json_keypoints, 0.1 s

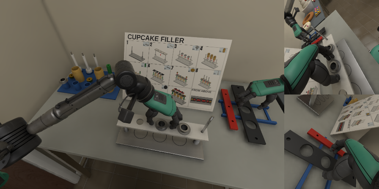R 549 -357 850, -1 0 -100, 2 100 0, 64, tips 15 7 125, 24 86 126, 6 86 125, -10 40 66, -22 39 59. L 365 2 911, 2 -1 -100, -7 100 -1, 52, tips 15 -14 124, 24 -80 125, 6 -81 126, -10 -42 59, -21 -39 53. Base. Head 11 43. Camera 124 15 1320, 65 14 -75, 19 -98 -2
{"right": {"points": [549.7, -357.2, 969.7, 547.9, -398.8, 849.7, 549.6, -315.2, 849.8], "thumb": [15.5, 7.2, 124.6], "index": [23.8, 85.9, 125.6], "middle": [6.2, 85.9, 125.5], "ring": [-9.9, 40.3, 65.6], "little": [-21.6, 39.4, 59.3]}, "left": {"points": [362.5, 2.4, 1030.5, 362.0, 37.7, 910.3, 367.1, -34.4, 910.8], "thumb": [15.2, -13.5, 124.2], "index": [23.7, -80.3, 125.4], "middle": [6.4, -81.3, 125.5], "ring": [-10.3, -41.5, 59.1], "little": [-21.4, -39.2, 53.5]}, "base": [0.0, 0.0, 0.000], "head": [0.187, 0.746]}

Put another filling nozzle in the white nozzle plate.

{"right": {"points": [549.9, -357.2, 969.7, 548.1, -398.9, 849.6, 549.8, -315.1, 849.8], "thumb": [15.5, 7.3, 124.6], "index": [23.8, 86.0, 125.6], "middle": [6.2, 86.0, 125.5], "ring": [-10.0, 40.0, 65.9], "little": [-21.5, 38.8, 59.2]}, "left": {"points": [362.1, 2.9, 1031.3, 361.3, 41.2, 911.0, 366.8, -36.9, 911.6], "thumb": [15.2, -9.1, 124.2], "index": [23.6, -81.3, 125.5], "middle": [6.4, -83.3, 124.7], "ring": [-10.4, -40.9, 63.4], "little": [-21.8, -39.2, 56.4]}, "base": [0.0, 0.1, 0.000]}
